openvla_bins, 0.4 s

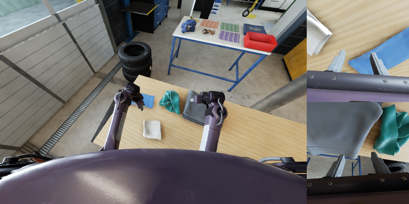R 299 -12 715, 0 3 100, -100 0 0, 60. L -103 31 749, 6 47 88, -62 -67 40, 57. Base. Head 0 58. Camera 1561, 0 -53 -85

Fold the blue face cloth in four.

128 128 128 128 128 128 139 125 99 156 119 98 79 131 128 128 128 128 128
